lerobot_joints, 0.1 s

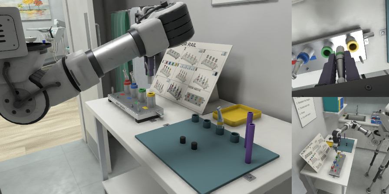R joints 28 110 -85 93 -69 93 76, 726 185 163, 0 0 -100, -17 -99 0, 17. Torso joints 612. Base. Camera 155 -544 370, 57 76 -32, 79 -61 -5
{"j1.pos": 28.4, "j2.pos": 110.5, "j3.pos": -85.3, "j4.pos": 93.4, "j5.pos": -69.4, "j6.pos": 93.4, "j7.pos": 76.0, "grip.pos": 15, "t1.pos": 612.1, "forward.pos": 0.0, "left.pos": 0.0, "turn_left.pos": 0.0}

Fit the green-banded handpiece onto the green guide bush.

{"j1.pos": 23.7, "j2.pos": 109.8, "j3.pos": -86.2, "j4.pos": 92.3, "j5.pos": -70.2, "j6.pos": 92.8, "j7.pos": 79.3, "grip.pos": 9, "t1.pos": 610.6, "forward.pos": -0.1, "left.pos": -0.1, "turn_left.pos": 0.0}
